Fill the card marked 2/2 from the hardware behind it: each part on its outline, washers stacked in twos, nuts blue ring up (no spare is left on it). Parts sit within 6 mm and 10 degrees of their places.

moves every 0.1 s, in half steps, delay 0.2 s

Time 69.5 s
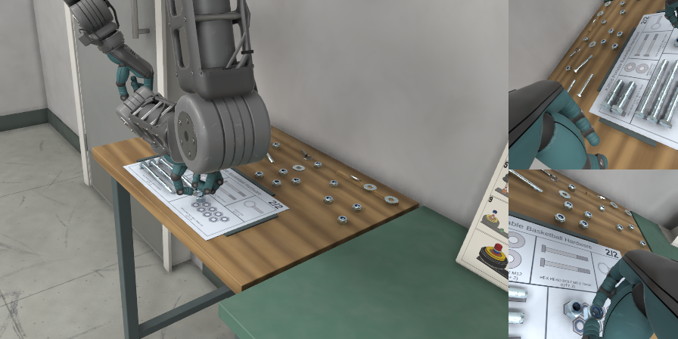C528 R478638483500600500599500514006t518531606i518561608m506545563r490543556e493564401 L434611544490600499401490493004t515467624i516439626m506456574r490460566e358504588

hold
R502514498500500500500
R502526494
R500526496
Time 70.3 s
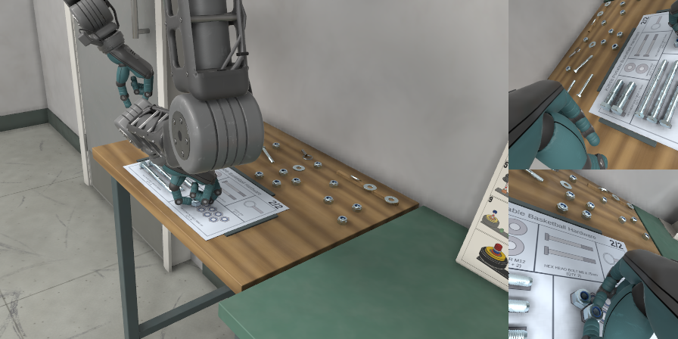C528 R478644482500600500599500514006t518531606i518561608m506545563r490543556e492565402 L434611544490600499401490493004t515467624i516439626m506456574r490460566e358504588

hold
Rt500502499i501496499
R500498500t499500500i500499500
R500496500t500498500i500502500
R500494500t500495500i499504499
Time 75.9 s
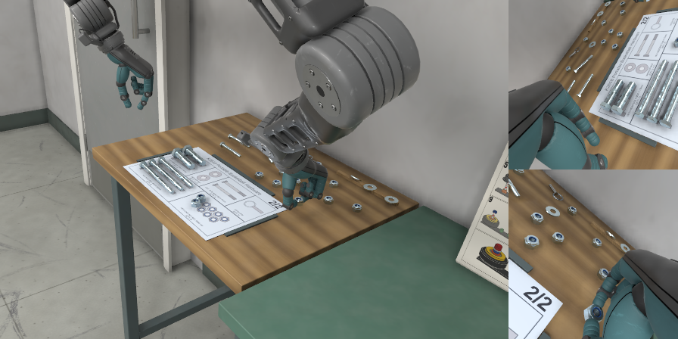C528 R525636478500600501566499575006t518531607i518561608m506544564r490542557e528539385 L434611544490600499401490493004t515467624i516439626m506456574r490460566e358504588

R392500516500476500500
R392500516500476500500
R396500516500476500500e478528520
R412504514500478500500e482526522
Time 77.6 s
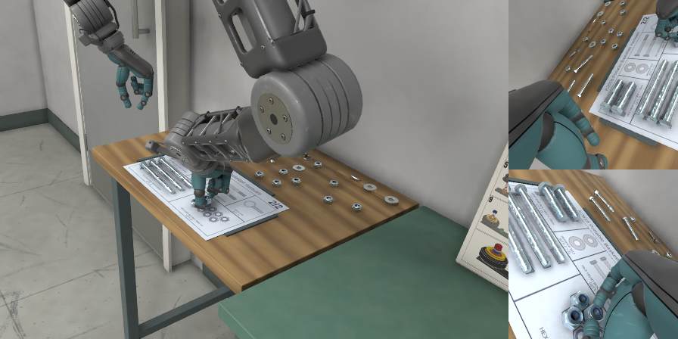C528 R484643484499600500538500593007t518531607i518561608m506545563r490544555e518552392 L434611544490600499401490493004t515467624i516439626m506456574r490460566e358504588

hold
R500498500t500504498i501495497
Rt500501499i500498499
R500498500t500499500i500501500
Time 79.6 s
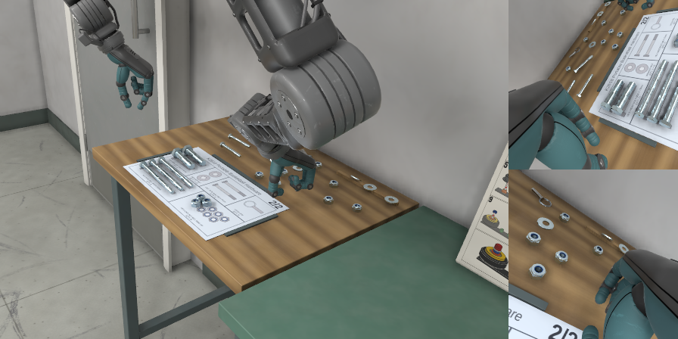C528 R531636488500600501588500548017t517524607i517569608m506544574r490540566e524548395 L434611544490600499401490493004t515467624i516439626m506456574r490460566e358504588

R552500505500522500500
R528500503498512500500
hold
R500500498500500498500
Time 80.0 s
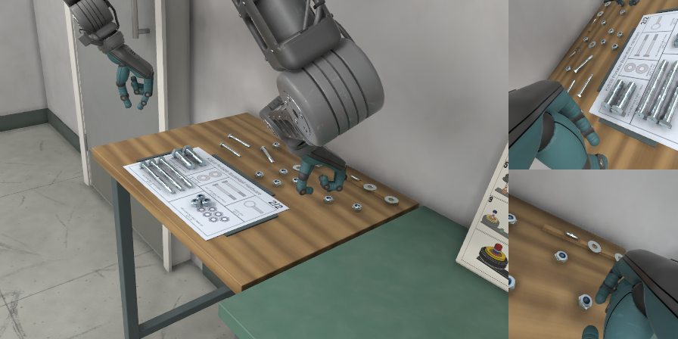C528 R545636489499600501595501530017t517524607i517569608m506544574r490540566e525549398 L434611544490600499401490493004t515467624i516439626m506456574r490460566e358504588

hold
hold
R508506508
R516516514
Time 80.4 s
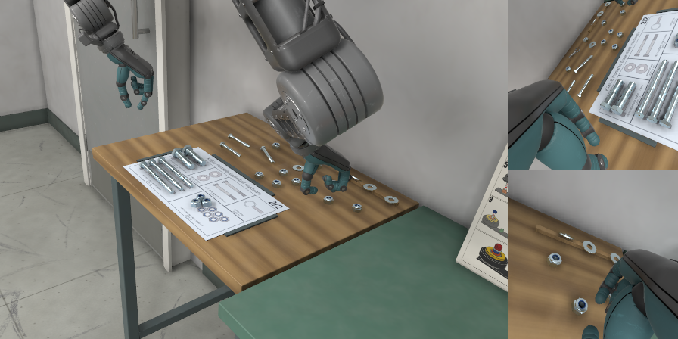C528 R545636489500600501596500529017t517524607i517569608m506544574r490540566e525549398 L434611544490600499401490493004t515467624i516439626m506456574r490460566e358504588

R520526518
R518534516
R512532510
R504524504
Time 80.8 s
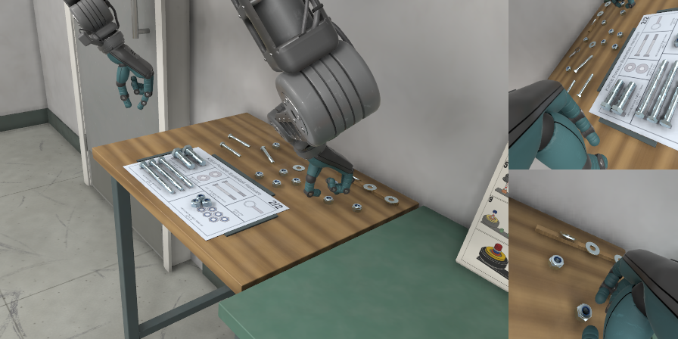C528 R548640492500600500596500529017t517524607i517569608m506544574r490540566e525551403 L434611544490600499401490493004t515467624i516439626m506456574r490460566e358504588

R500512500
R498504498
hold
hold
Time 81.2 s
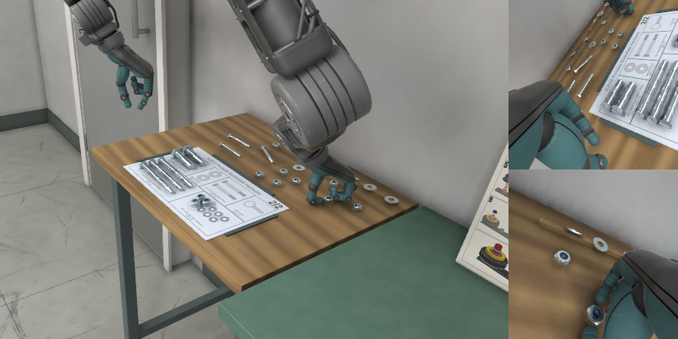C528 R549644493500600501596500529017t517524607i517569608m506544574r490540566e524552404 L434611544490600499401490493004t515467624i516439626m506456574r490460566e358504588

Rt501505500i501495500
hold
Ri501495500
R500502500t500502500i500495500
Ri500495500
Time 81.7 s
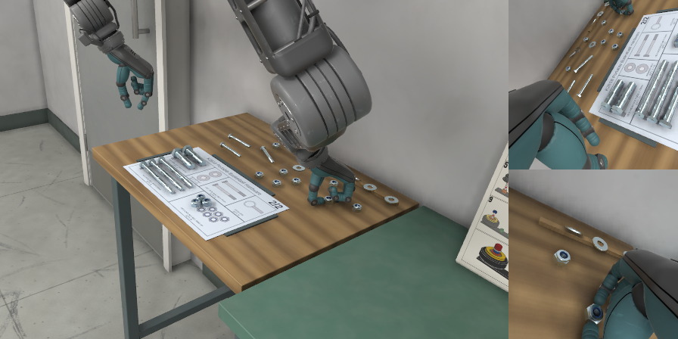C528 R549644493500600501596500529010t518529607i518565607m506544574r490540566e524552404 L434611544490600499401490493004t515467624i516439626m506456574r490460566e358504588

Rt500502500i500496501
Rt500499499i500499500
Rt500502499i500498499m500500499r500500499
Rt501504498i501496498m500500497r500500497
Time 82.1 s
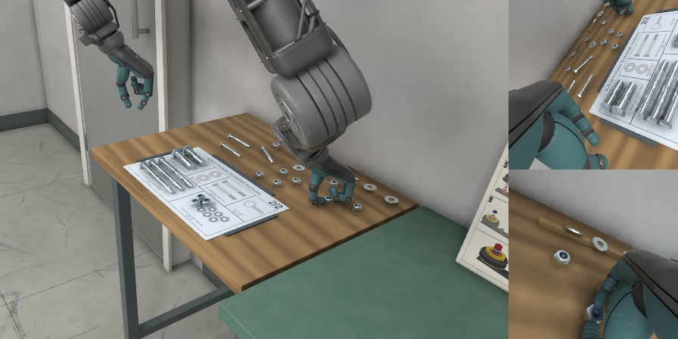C528 R549644493500600501596500529008t517529607i518561608m507544574r490540566e524552404 L434611544490600499401490493004t515467624i516439626m506456574r490460566e358504588

Rt501505498i501496498
R498494500t500505498i501494498m500500497r500500497
R498480500t500506498i501493498m500500497r500500497
R486468498500502500500i501493497m500500497e510488488
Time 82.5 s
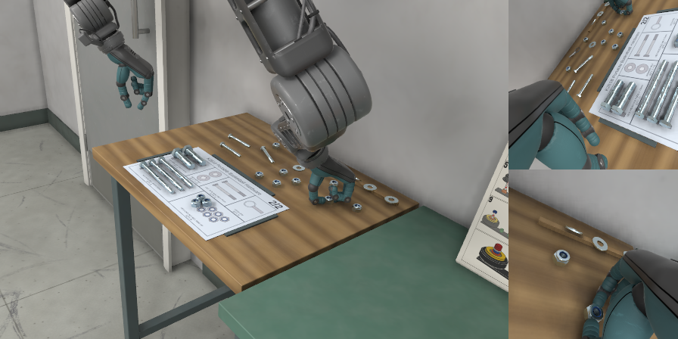C528 R549644493500600500596500529006t518531606i518561608m507544571r490540563e524552404 L434611544490600499401490493004t515467624i516439626m506456574r490460566e358504588

R462462493500504500500m500500497r500500497
R432468487500504500500
R408486480500506500500m500500497r500501497
R398498478500508500500
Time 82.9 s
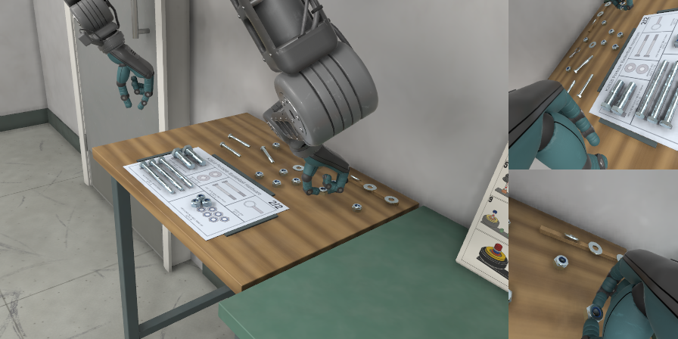C528 R541636491500600501596500527006t518531607i518561608m507544567r490541559e523551400 L434611544490600499401490493004t515467624i516439626m506456574r490460566e358504588

R394500480500506500500m500500497r500501498e462518491
R396500480500506500500e464518493
R396500478500506500500e458520495
R394500478500508500500m500501499r500501499e454522497
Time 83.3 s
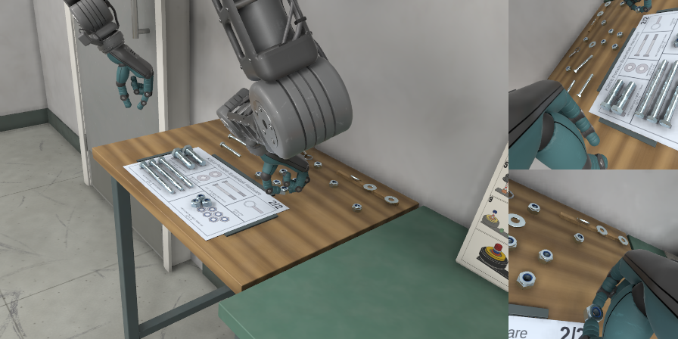C528 R519636486500600501597500522006t518531607i518561608m507544564r490542557e515555397 L434611544490600499401490493004t515467624i516439626m506456574r490460566e358504588

R396500478500508500500
R398500480498506500500
R400500480498506502500
R414504482500506502500
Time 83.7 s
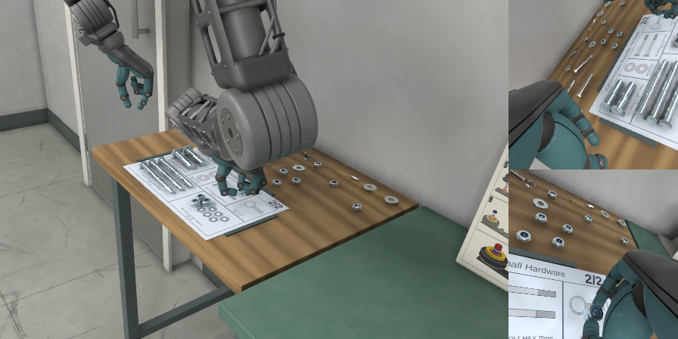C528 R496636482500600500599500517007t518531607i518561608m507545563r490543556e504560396 L434611544490600499401490493004t515467624i516439626m506456574r490460566e358504588

R440510487500504500500e468510507
R464512493e484506508
hold
hold
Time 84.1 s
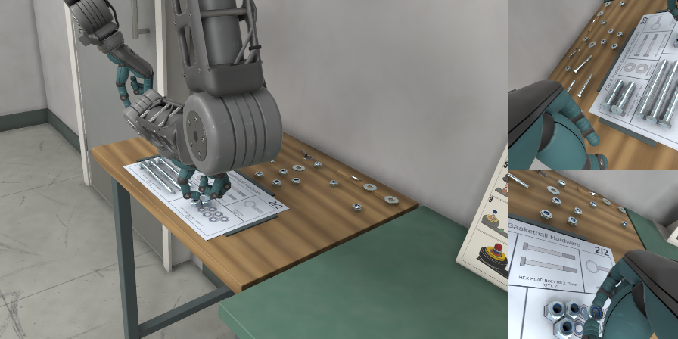C528 R482638479500600500599500514007t518531607i518561608m507545563r490543556e497562397 L434611544490600499401490493004t515467624i516439626m506456574r490460566e358504588

hold
hold
hold
R500512498
R502524498
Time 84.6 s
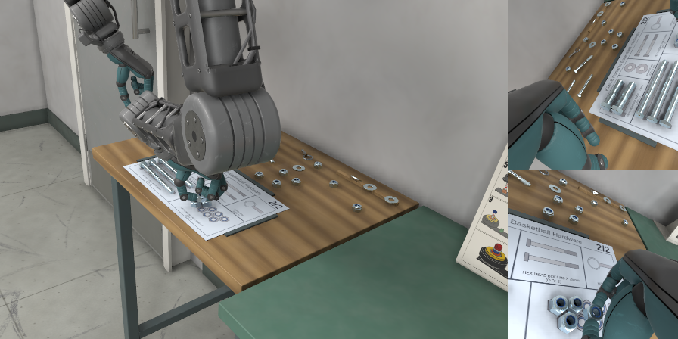C528 R481638479500600500599500514007t518531607i518561608m507545563r490543556e497562397 L434611544490600499401490493004t515467624i516439626m506456574r490460566e358504588

R502526498
R500522498
R500512500
R500504500
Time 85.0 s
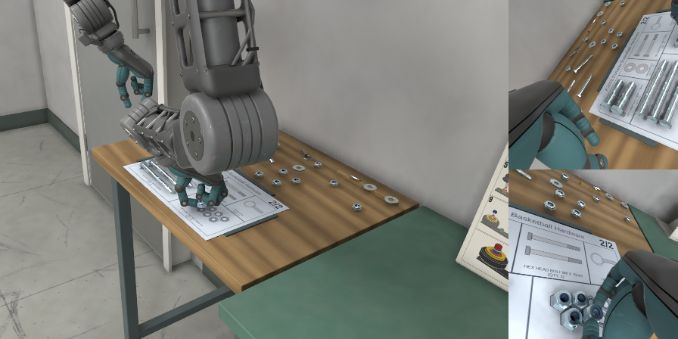C528 R482642478500600500599500514007t518531607i518561608m507545563r490543556e496563398 L434611544490600499401490493004t515467624i516439626m506456574r490460566e358504588

hold
hold
Rt499504498i501494497
R500498500t500501499i501498499
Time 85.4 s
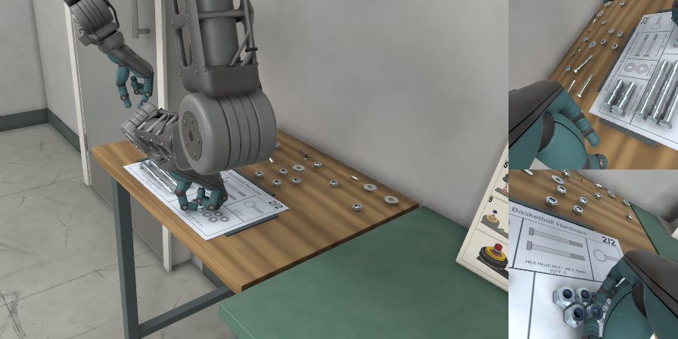C528 R481644478500600500599500514007t518531607i518561608m507545563r490543556e496563398 L434611544490600499401490493004t515467624i516439626m506456574r490460566e358504588

R500496500t500499500i500501500
R500494500t500496500i499503500
R500482500t500494500i499505500
R508470500t499493501i499507499m500499505r500498504
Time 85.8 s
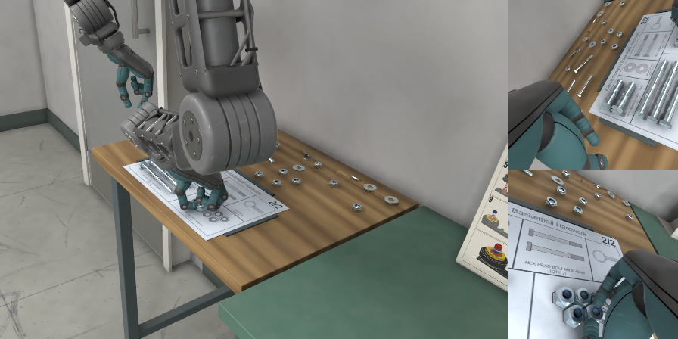C528 R481643478499600500599500514009t518529607i518563608m507545563r490543556e496563398 L434611544490600499401490493004t515467624i516439626m506456574r490460566e358504588

R536468501500496500500t499497500m500499506r500497506
R566474503500490500500m500500506r500498508e552480483
R590486504500486500500t500501499m500500506e564474483
R598496504500484500500m500499505r500500504e564470483
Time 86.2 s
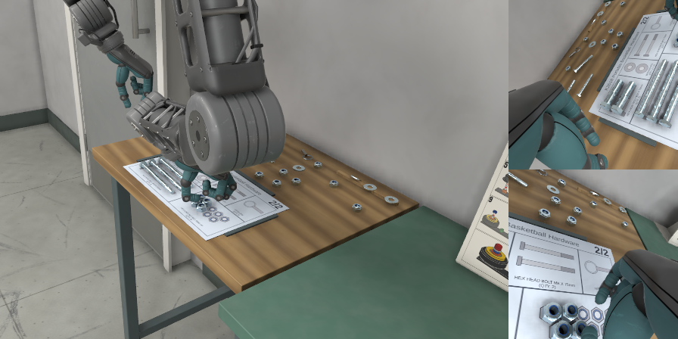C528 R489637479500600500598500518018t517524607i517569607m507544569r490540562e501560395 L433611544490600499401490493004t515467624i516439626m506456574r490460566e358504588

R600500504500484500500i500499500e560466483
R600498504500486500500e556464485
R602498504500486500500e552464487
R602500504500484500500e550466489
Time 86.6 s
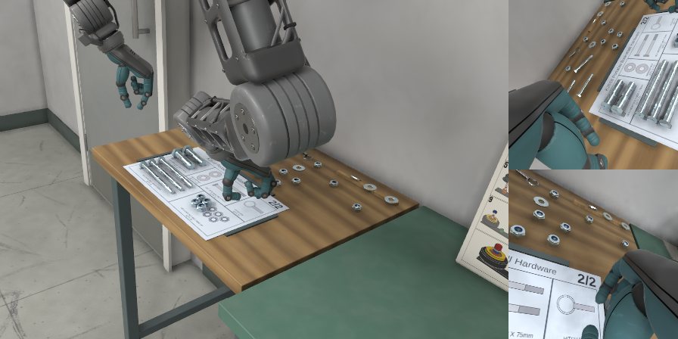C528 R510636480500600500596500529016t517524606i517569607m507543574r490540566e515553392 L434611544490600499401490493004t515467624i516439626m506456574r490460566e358504588

R600500504500484500500e546466491
R600500504500486500500e542466493
R602500504500486500500e538466497
R600500504500484500500e536468499
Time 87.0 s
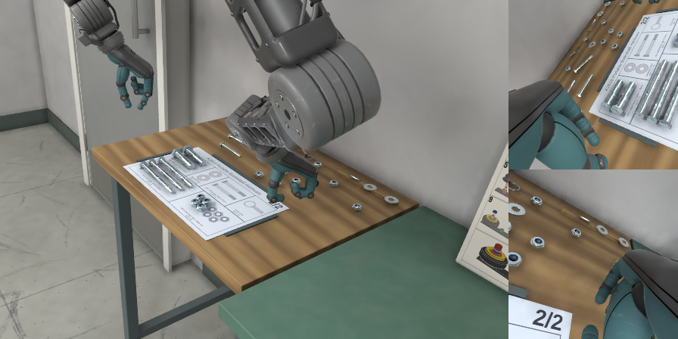C528 R535636481500600500591500541016t517524606i517569607m507543574r490540566e525546390 L434611544490600499401490493004t515467624i516439626m506456574r490460566e358504588

R596500504502484500500e534472501
R590500502502486500500
R574498503500490500500
R554498503500494500500
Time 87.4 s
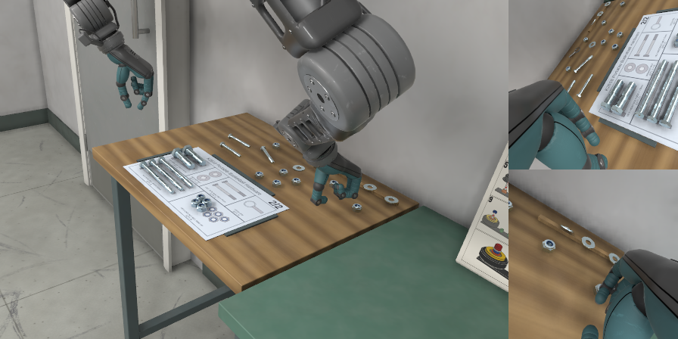C528 R556636481500600501586500551016t517524606i517569607m507543574r490540566e532540390 L434611544490600499401490493004t515467624i516439626m506456574r490460566e358504588

R526500502500496500500
R508500500
hold
hold
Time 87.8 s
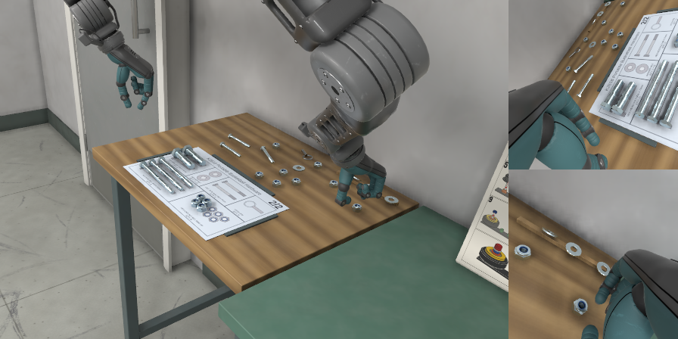C528 R561635482499600501585500553016t517524606i517569607m507543574r490540566e534538391 L434611544490600499401490493004t515467624i516439626m506456574r490460566e358504588

R504508508
R510516518
R514526524
R512534522
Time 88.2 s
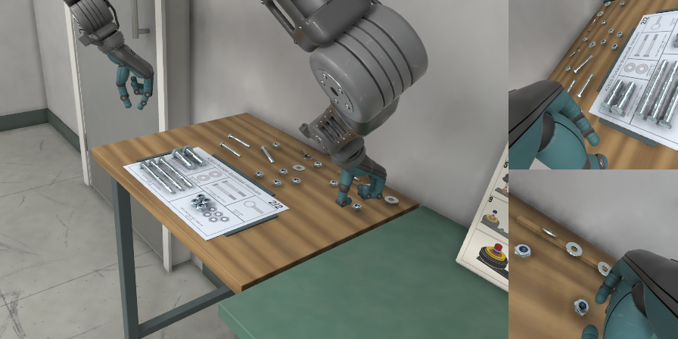C528 R563638484499600501585500553016t517524606i517569607m507543574r490540566e534539393 L434611544490600499401490493004t515467624i516439626m506456574r490460566e358504588

R508532512
R502524504
R500512500
R500504498
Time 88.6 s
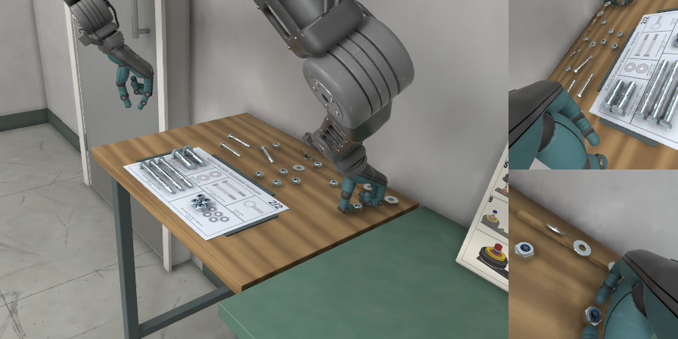C528 R564644487499600501585500553016t517524606i517568607m507543574r490540566e532543399 L434611544490600499401490493004t515467624i516439626m506456574r490460566e358504588

Ri500501501
hold
Rt500505500i500496501
hold
Ri500495500
Rt500502500i500495500
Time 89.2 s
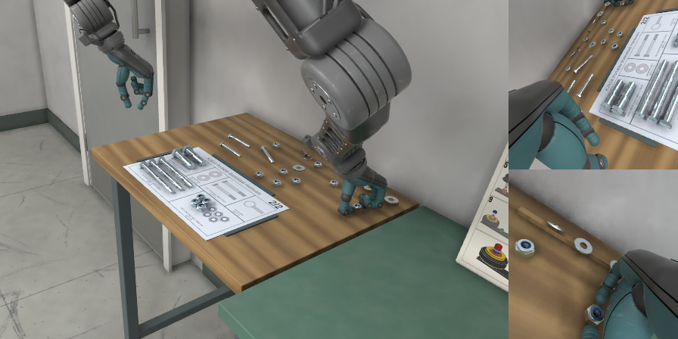C528 R564644487500600501585500553013t517527606i517566608m507543574r490540566e532544398 L434611544490600499401490493004t515467624i516439626m506456574r490460566e358504588

Rt500502500i500495500
Rt500502500i500496501
Rt500499500i500499500
Rt500502498i500498498m500500499r500501499
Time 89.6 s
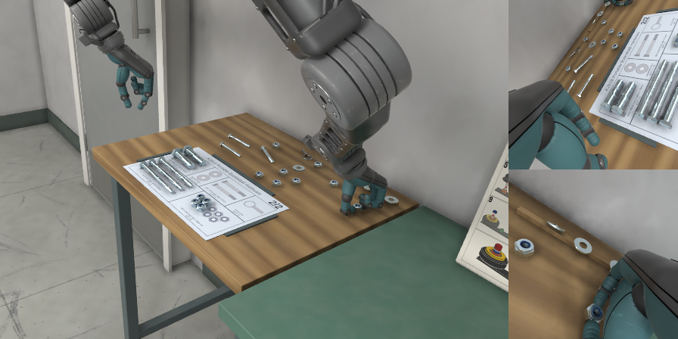C528 R564644486500600501585500553007t517530607i518562608m507543574r490540566e532544398 L434611544490600499401490493004t515467624i516439626m506456574r490460566e358504588

Rt501505497i501496497m500500497r500500497
Rm500500497r500500497
R500498500t501505498i501494498m500500497r500500497
R500488502m500500497r500500497
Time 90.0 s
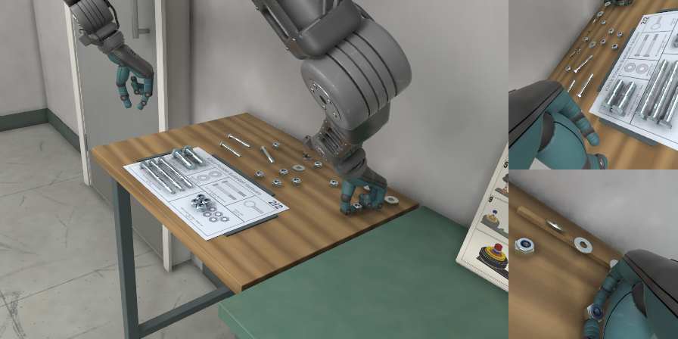C528 R564644486500600501585500553006t518531606i518562607m507543571r490540563e532544398 L434611544490600499401490493004t515467624i516439626m506456574r490460566e358504588

R496474502500498500500t500504498m500500497r500500497
R476462498500494500500m500500497r500500497e510478480
R450462495500488500500e507476472
R424476493500482500500i501493497m500500497r500501498
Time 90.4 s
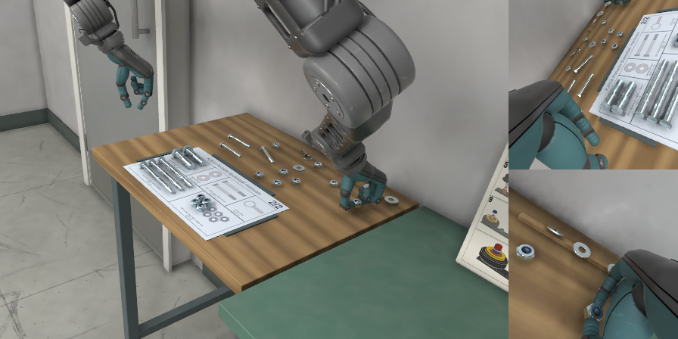C528 R562639486499600501584500555006t518532606i518562608m507543567r490540559e533541396 L434611544490600499401490493004t515467624i516439626m506456574r490460566e358504588

R404492492500478500500
R398500490500476500500
R398502492500476500500t499504498m500501498r500501498
R398500492500476500500e486504486
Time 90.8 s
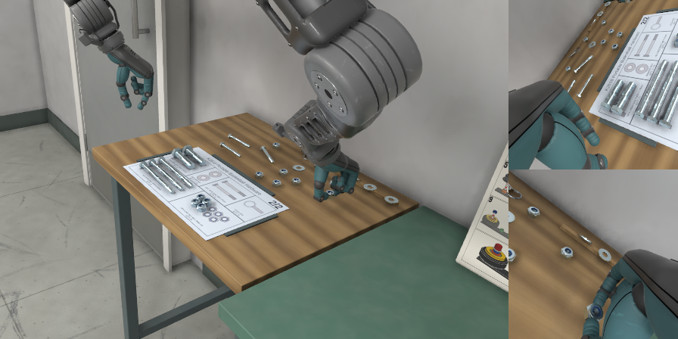C528 R543636485500600500574500567006t518532606i518561608m507543565r490541558e531540390 L434611544490600499401490493004t515467624i516439626m506456574r490460566e358504588

R398500492500476500500e486504488
R398500490500476502500e484508490
R398500492500476502500e482512492
R398500492500478500500e480514494
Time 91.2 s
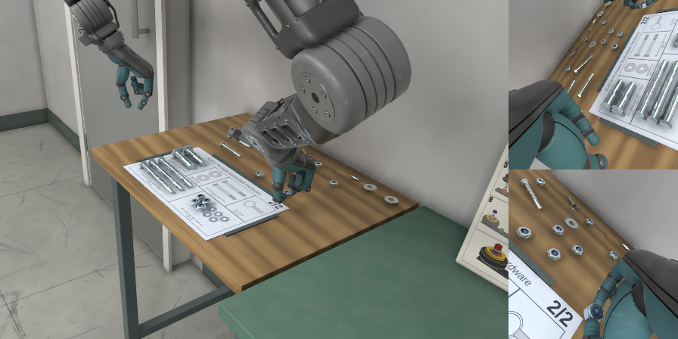C528 R520636483500600500561500579006t518532606i518561608m507544563r490542556e528541387 L434611544490600499401490493004t515467624i516439626m506456574r490460566e358504588

R400500492500478500500e478516496
R400500492500476502500e478516498
R408502492500478502500e480516502
R430508495500484500500e484516504
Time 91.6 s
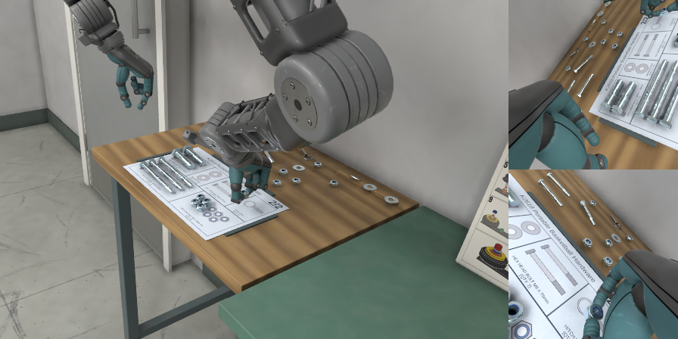C528 R498636481500600500546500589006t518532606i518561608m507544563r490542556e523545386 L434611544490600499401490493004t515467624i516439626m506456574r490460566e358504588

R454512497500488500500
R478510498
hold
R502500500
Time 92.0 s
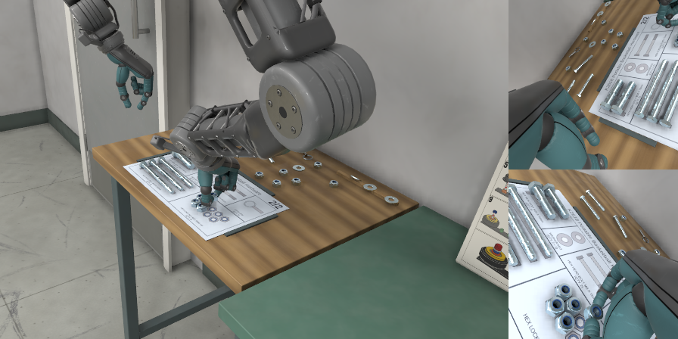C528 R487638480500600500538500593006t518532606i518561608m507544563r490542556e520547387 L434611544490600499401490493004t515467624i516439626m506456574r490460566e358504588

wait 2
R500500500
R500506500
R502518500
R502524500
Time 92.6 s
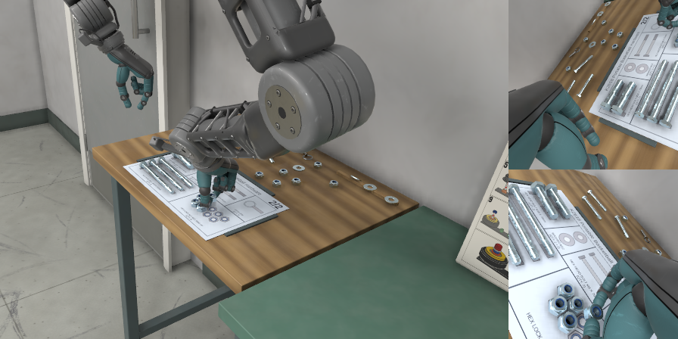C528 R487639480500600500538500593006t518532606i518561608m507544563r490542556e520547387 L434611544490600499401490493004t515467624i516439626m506456574r490460566e358504588

R500524500
R500518498
hold
hold
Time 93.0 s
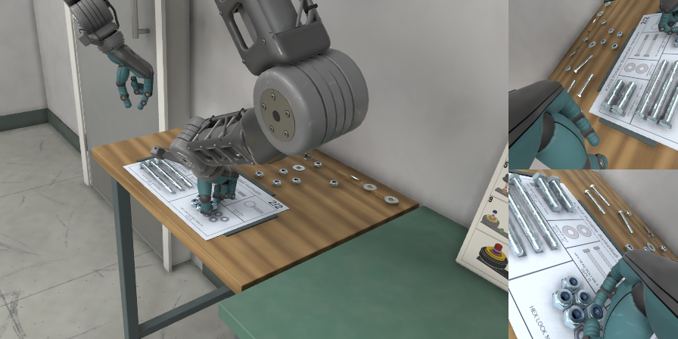C528 R487643480500600500538500593006t518532606i518561608m507544563r490542556e518549388 L434611544490600499401490493004t515467624i516439626m506456574r490460566e358504588

hold
Rt500502499i501496498r500501500
R500498500t500499500i500499500r500499500
Rt500498500i500502500r500499500
R500494500t500496500i500505500
R500482502t499493500i499507500m500499503r500500502
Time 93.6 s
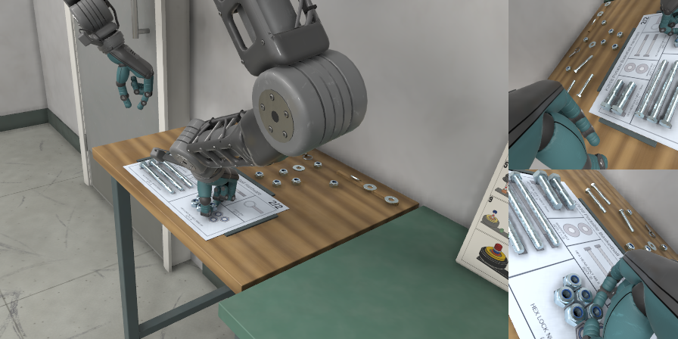C528 R487643480500600500538500593008t518530606i518562608m507544563r490541556e518549388 L434611544490600499401490493004t515467624i516439626m506456574r490460566e358504588

R506472504500498500500t499495500m500500506r500499505
R530470515500494500500m500500507r500499505
R555472531500490500500m500500506r500499506e540478513
R573482543500488500500t500501500m499500505r500500505e546478525
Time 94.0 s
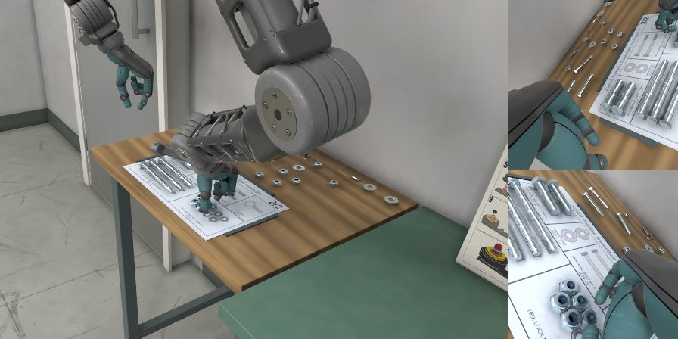C528 R488639480499600500537500593017t517524606i517569608m507544567r490541559e521547387 L434611544490600499401490493004t515467624i516439626m506456574r490460566e358504588

R581494547500488500500r500500504e547480531
R585500548500488500500m500500502e545480537
R585500550500486500500e545480539
R585500550500486500500e543478543
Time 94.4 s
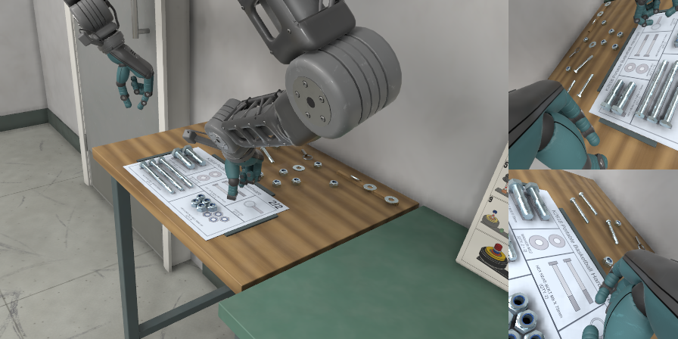C528 R504636490500600500528500596016t517525606i517569608m506544573r490540565e531542394 L434611544490600499401490493004t515467624i516439626m506456574r490460566e358504588

R585500546500488500500e543476545
R583498546500488500500e541472549
R577498545500488500500e539472551
R561498535500490500500
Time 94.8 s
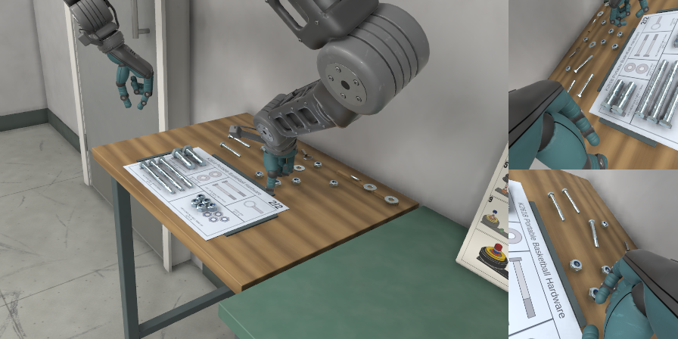C528 R523636500500600500519500598016t517525606i517569608m506543574r490540566e540537404 L434611544490600499401490493004t515467624i516439626m506456574r490460566e358504588

R542500523500494500500
R520500512500496500500
R506500504
hold
